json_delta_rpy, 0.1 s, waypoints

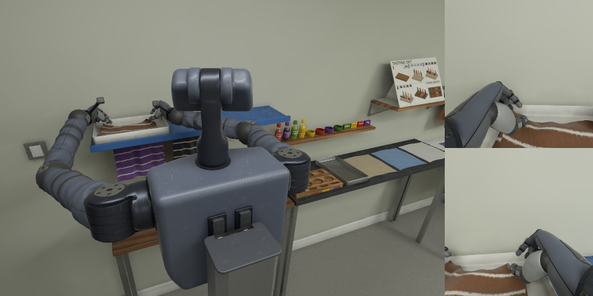R 813 39 1372, 60 57 -56, 79 -35 50, 10, tips 15 29 124, 15 64 126, 6 44 74, -10 41 66, -21 39 59. L 838 235 1371, 49 -57 -66, -87 -30 -39, 9, tips 15 -29 124, 16 -63 125, 6 -44 74, -10 -40 66, -21 -39 59. Base. Camera -455 174 1816, 83 -32 -45, -37 -93 -1

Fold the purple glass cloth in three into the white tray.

{"right": {"position": {"x": -1.5, "y": -3.7, "z": 0.0}, "thumb": {"thumb_x": 0.1, "thumb_y": -0.4, "thumb_z": 0.0}, "index": {"index_x": -0.3, "index_y": 0.8, "index_z": 0.0}, "middle": {"middle_x": -0.1, "middle_y": 0.0, "middle_z": -1.0}, "ring": {"ring_x": 0.0, "ring_y": -0.8, "ring_z": 0.1}, "little": {"little_x": 0.7, "little_y": -0.2, "little_z": 0.3}}, "left": {"position": {"x": -0.4, "y": 4.5, "z": 2.0}, "rotation": {"roll": -0.3, "pitch": 0.0, "yaw": 0.1}, "thumb": {"thumb_x": 0.1, "thumb_y": 0.3, "thumb_z": 0.0}, "index": {"index_x": -0.1, "index_y": 0.3, "index_z": -0.1}, "middle": {"middle_x": 0.0, "middle_y": 0.3, "middle_z": 0.3}, "ring": {"ring_x": -0.1, "ring_y": -0.6, "ring_z": -0.7}, "little": {"little_x": 0.3, "little_y": 0.0, "little_z": 0.1}}}
